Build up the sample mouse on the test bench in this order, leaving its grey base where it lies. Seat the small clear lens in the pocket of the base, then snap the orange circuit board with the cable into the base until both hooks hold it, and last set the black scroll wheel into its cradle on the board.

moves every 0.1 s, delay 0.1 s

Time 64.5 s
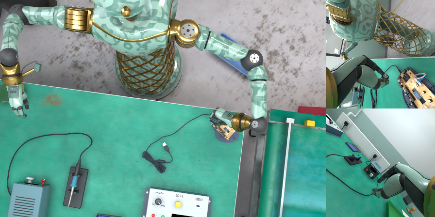C584 R380787281500592460498460408010t512523605i513556605m505537562e372784366 L548811273466588468574504433006t513474604i513448605m506462553e572770321

L509513500
L503506500499500500500
hold
hold
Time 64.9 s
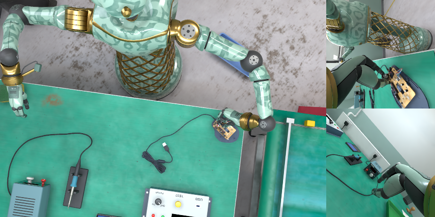C584 R380787281499592460498460408010t512523605i513556605m505537562e372784366 L553816272463585463570500429006t513474604i513448605m506462553e572771321

hold
hold
L499500501
L498500500
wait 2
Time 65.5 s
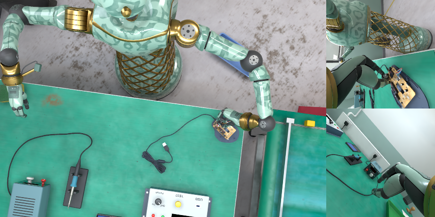C584 R380787281499592460498460408010t512523605i513556605m505537562e372784366 L553816272463585463571500429006t513474604i513448605m506462553e572771321

hold
L500502502499501501500
L500505503
L500505502499501501500
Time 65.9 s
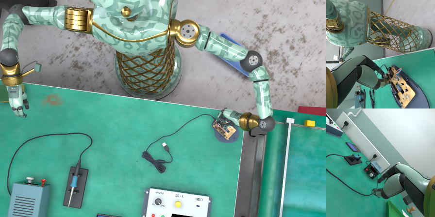C584 R380787281499592460498460408010t512523605i513556605m505537562e372784366 L553817272462585463570500429006t513474604i513448605m506462553e572771321

L500504501
L499504501
L499504502
hold
